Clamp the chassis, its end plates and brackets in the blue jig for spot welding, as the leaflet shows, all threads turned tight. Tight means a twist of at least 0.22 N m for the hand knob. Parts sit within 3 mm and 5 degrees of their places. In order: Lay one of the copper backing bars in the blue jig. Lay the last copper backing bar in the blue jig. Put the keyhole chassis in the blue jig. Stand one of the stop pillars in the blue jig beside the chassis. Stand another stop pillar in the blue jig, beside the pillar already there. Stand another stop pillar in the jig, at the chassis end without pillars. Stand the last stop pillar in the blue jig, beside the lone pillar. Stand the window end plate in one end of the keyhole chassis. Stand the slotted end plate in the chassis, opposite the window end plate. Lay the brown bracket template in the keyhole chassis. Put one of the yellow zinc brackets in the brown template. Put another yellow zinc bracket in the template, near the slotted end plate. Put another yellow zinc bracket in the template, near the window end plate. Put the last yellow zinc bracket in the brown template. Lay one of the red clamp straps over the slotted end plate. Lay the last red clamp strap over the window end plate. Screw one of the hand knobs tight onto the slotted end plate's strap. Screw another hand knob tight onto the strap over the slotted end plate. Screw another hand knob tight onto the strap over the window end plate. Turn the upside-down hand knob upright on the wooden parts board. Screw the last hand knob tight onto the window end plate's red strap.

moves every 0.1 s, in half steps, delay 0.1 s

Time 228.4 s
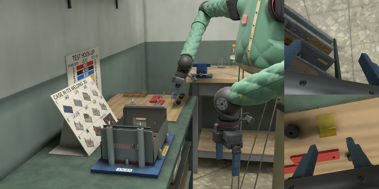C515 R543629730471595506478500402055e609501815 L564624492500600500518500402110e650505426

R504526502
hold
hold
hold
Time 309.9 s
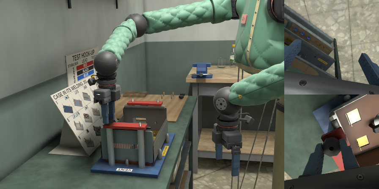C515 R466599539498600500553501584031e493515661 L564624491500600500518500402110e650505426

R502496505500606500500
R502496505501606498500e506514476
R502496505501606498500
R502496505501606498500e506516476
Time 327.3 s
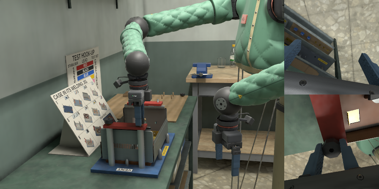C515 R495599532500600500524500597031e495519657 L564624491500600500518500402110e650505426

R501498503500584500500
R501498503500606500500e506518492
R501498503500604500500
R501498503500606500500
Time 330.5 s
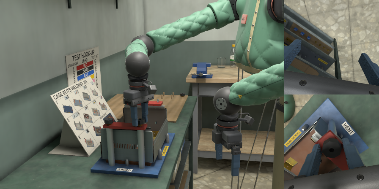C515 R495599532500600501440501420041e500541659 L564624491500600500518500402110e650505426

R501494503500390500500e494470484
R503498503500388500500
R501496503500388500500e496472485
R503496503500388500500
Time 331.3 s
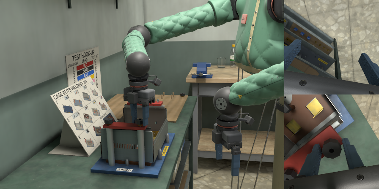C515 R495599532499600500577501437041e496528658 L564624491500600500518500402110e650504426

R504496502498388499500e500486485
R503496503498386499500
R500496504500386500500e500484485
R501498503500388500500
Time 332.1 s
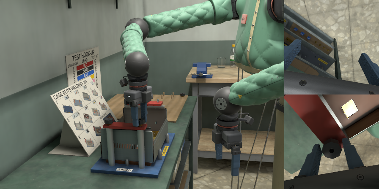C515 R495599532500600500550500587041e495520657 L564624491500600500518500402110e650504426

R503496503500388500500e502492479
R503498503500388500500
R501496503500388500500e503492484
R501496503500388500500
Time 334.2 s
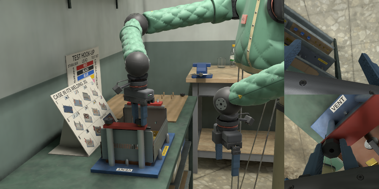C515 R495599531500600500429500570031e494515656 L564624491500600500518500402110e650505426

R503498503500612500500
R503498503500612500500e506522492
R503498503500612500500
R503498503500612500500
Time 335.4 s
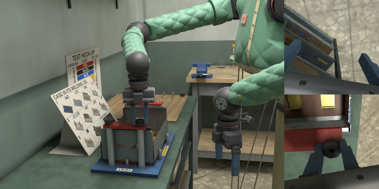C515 R495600532500600500599500484031e496526658 L564624491500600500518500402110e650504426

R501498503500612500500
R501498503500614500500e509526489
R501498503500612500500
R501498503500612500500
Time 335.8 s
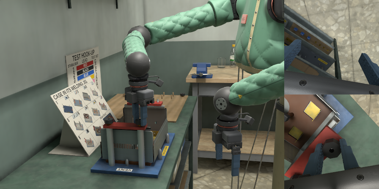C515 R495600532500600500557500418031e497530658 L564624491500600500518500402110e650504426

R501498503500612500500e512532488
R501498503500612500500
R501498503500612500500e512530488
R501498503500610500500
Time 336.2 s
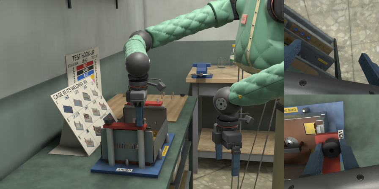C515 R495600531500600500479500402031e498536658 L564624491500600500518500402110e650504426

R501498503500608500500
R500498504500588500500e513528486
R500498504500564500500
R500498504500540500500
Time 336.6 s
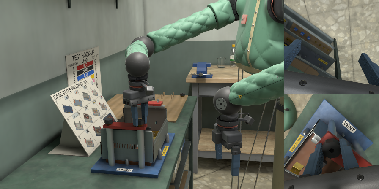C515 R495600531500600501422500437031e500543659 L564624491500600500518500402110e650505426

R500498504500522500510
R501498503500510500500
hold
hold
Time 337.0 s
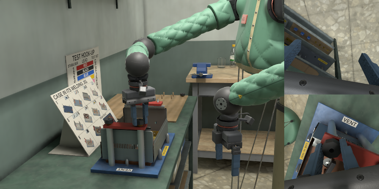C515 R495600531500600501408500460037e501545658 L564624491500600500518500402110e650505426

R503496503500490500500
R503496503500454500500
R503496503500414500500e492472488
R503496503500392500500
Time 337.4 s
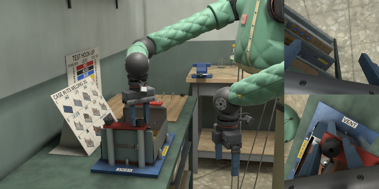C515 R495600532500600501414501448041e501544659 L564624491500600500518500402110e650505426

R501494503500388500500e492466483
R502496501498386499500
R501496503498386499500e494470484
R503498503500386500500
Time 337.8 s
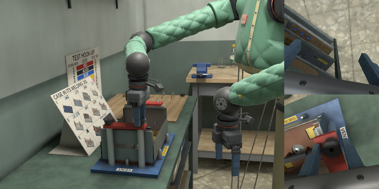C515 R495600532500600501476500403041e498537658 L564624491500600500518500402110e650505426

R501496503500388500500
R504496502500390500500e498480484
R501496503500388500500
R501496503500386500500e497474481
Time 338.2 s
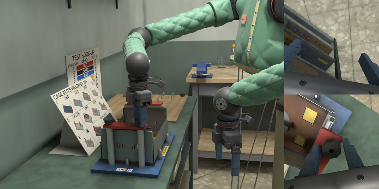C515 R495600532500600500555500416041e497531658 L564624491500600500518500402110e650505426

R501498503500388500500
R501494503500390500500
R503496503500390500500e500484485
R503496503500386500500
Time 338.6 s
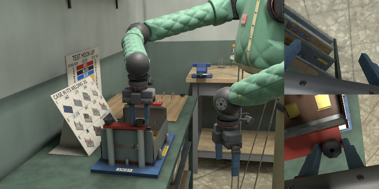C515 R495600532500600500598500483041e496526658 L564624491500600500518500402110e650505426

R501496503500386500500
R503498503500386500500e501488483
R503498503500390500500
R501496503500388500500e502488481
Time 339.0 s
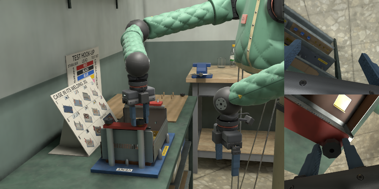C515 R495600532500600500580500560041e495522657 L564624491500600500518500402110e650505426

R502496501500386500500
R501496503500386500500e502488486
R503498503500388500500
R501494503498390499500
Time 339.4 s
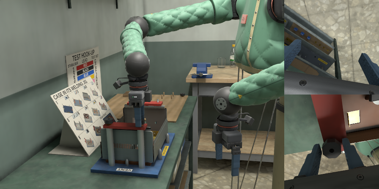C515 R495600532500600500511500599041e494518656 L564624491500600500518500402110e650505426

R503496503498388499500e503494484
R503496503500388500500
R504496502500392500500
R504498502500412500500e503498482
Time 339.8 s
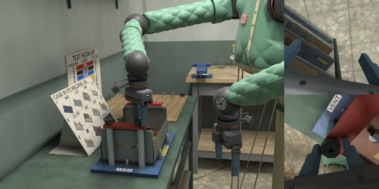C515 R495600532501600500435500576041e494515656 L564624491500600500518500402110e650504426

R501496503500436500500
R501496503500464500500
hold
hold
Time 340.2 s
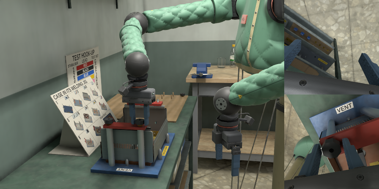C515 R495600532501600501407500537041e494514655 L564624491500600500518500402110e650505426

R503496503499500502460
hold
R501496503
hold
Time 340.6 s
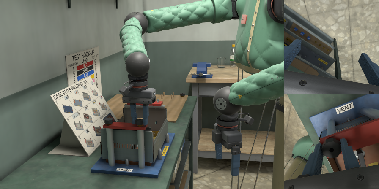C515 R495600532500600500407500536031e494513655 L564624491500600500518500402110e650505426

hold
hold
R501498503500546500500
R501498503498590499500e504514491
R501498503498612499500
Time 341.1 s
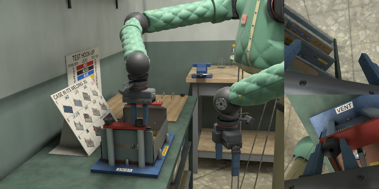C515 R495600532500600501411500546031e494514655 L564624491500600500518500402110e650505426

R501498503500612500500
R501496503500614500500e506524492
R501498503500614500500
R501498503500612500500e506520487
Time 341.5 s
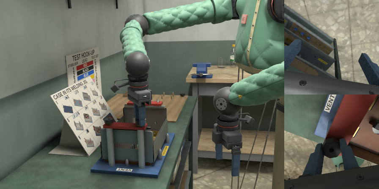C515 R495600532500600500471500596031e494516656 L564624491500600500518500402110e650504426

R501498503500612500500
R501498503500610500500
R500498504500614500500e506522492
R500498504500612500500
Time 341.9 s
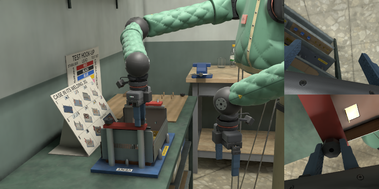C515 R495600531500600500549500587031e495520657 L564624491500600500518500402110e650505426

R500498504500612500500
R500498504500612500500e507522490
R500498504500612500500
R500498504500610500500
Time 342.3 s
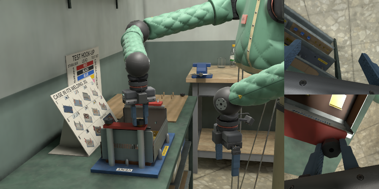C515 R495600531500600500597500524031e495523657 L564624491500600500518500402110e650505426

R500498504500612500500e508526486
R502498505500612500500
R502498505500610500500
R502498505500612500500e509528489
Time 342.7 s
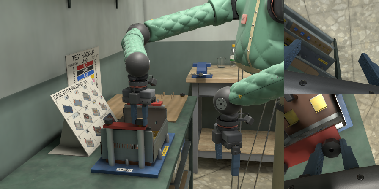C515 R495600531500600500585500447031e496527658 L564624491500600500518500402110e650504426

R502498505500612500500
R503498503500614500500
R503498503500612500500e511528485
R503498503500610500500
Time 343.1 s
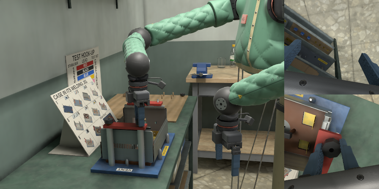C515 R495600531500600500520500402031e497533659 L564624491500600500518500402110e650505426

R503498503500612500500
R503498503500610500500e515536487
R503498503500608500500
R503498503500590500500e512524483
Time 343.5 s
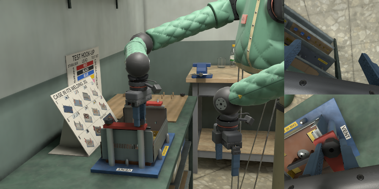C515 R495600532500600500444500417031e499539659 L564624491500600500518500402110e650505426

R503498503500566500500
R503498503500542500500
R503498503500522500510
hold
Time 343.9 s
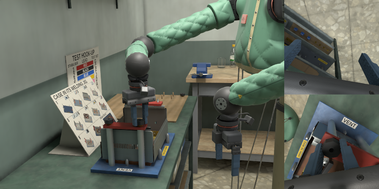C515 R495600532500600500410500455031e501543659 L564624491500600500518500402110e650504426

hold
hold
R501496503500492500500
R501496503500454500500
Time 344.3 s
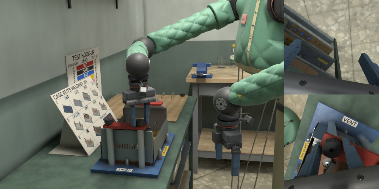C515 R495600532500600501409500459041e501544659 L564624491500600500518500402110e650505426

R502496501500414500500e494474484
R502496501500392500500
R501496503500388500500e493468486
R501496503500388500500
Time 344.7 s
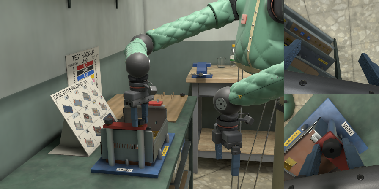C515 R495600532500600501441500419041e499539658 L564624491500600500518500402110e650505426

R503496503501386498500
R503496503501388498500e496474485
R501496503500386500500
R501496503498388499500e496476485
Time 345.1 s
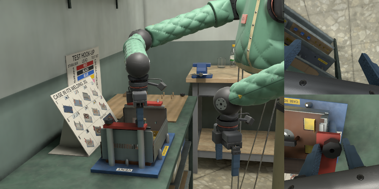C515 R495600532500600501519501402041e497533658 L564624491500600500518500402110e650504426

R503496503500386500500
R501496503500386500500
R502496501500386500500e500480480
R501496503500388500500
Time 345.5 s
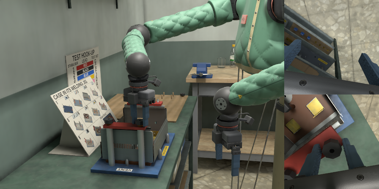C515 R495600532499600500579500438041e496528658 L564624491500600500518500402110e651505426

R503496503500388500500
R503498503500388500500e500484485
R501496503500386500500
R501496503500386500500
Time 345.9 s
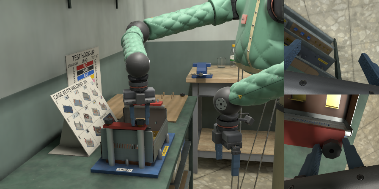C515 R495600532500600500597500526041e495523657 L564624491500600500518500402110e650505426

R503496503500386500500e502490486
R503496503500386500500
R502496501500388500500e502488479
R504498502500386500500
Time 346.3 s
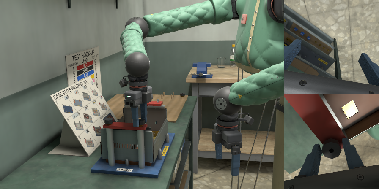C515 R495600532500600500556500583041e495519657 L564624491500600500518500402110e650504426

R501496503498390499500
R503496503498410499500e503498484
R501496503500436500500
R501496503500464500500
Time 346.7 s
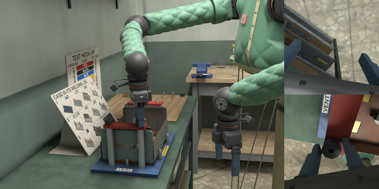C515 R495600532501600500474500597041e494517656 L564624491500600500518500402110e650505426

R503498503
hold
R503496503499500502460
hold
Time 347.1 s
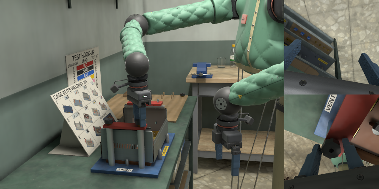C515 R495600532501600500459500591041e494516656 L564624491500600500518500402110e650505426

R501496503500500500500
hold
hold
hold
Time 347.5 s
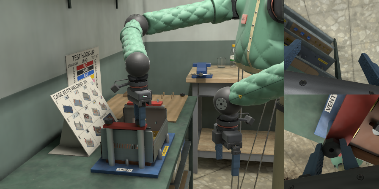C515 R495600532500600500459500591031e494516656 L564624491500600500518500402110e650505426

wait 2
R501498503500546500500
R501498503500592500500e506518487
R501498503500612500500
R501498503500610500500e506518487
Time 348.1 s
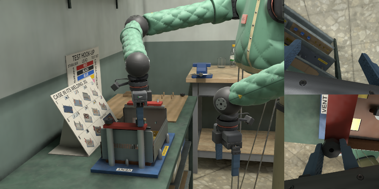C515 R495600532500600500490500599031e494517656 L564624491500600500518500402110e650505426

R501498503500610500500
R501498503500614500500e507522490
R500498504500614500500
R500498504500614500500e507522490
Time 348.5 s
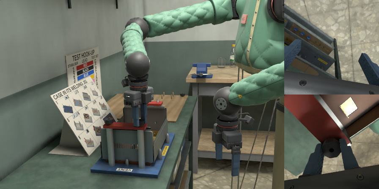C515 R495600531500600500572500569031e495520657 L564624491500600500518500402110e650504426

R500498504500612500500
R500498504500612500500e507524490
R500498504500614500500
R501498503500610500500
